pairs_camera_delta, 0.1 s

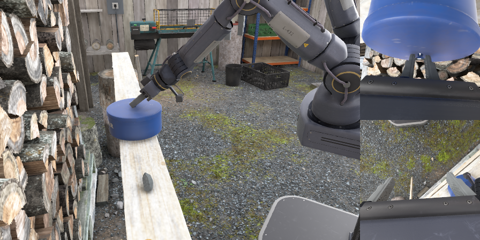R 197 -310 1028, 0 91 42, -53 36 -77, 110. L -164 -63 1032, -74 52 43, -22 41 -89, 20. Camera 1228, 0 -91 -42

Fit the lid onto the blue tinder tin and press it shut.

R: position x=+0 y=+0 z=+0 rotation rx=+0.0 ry=-0.1 rz=+0.1 | L: position x=+0 y=+0 z=+0 rotation rx=+0.0 ry=+0.1 rz=-0.2 grip=-20
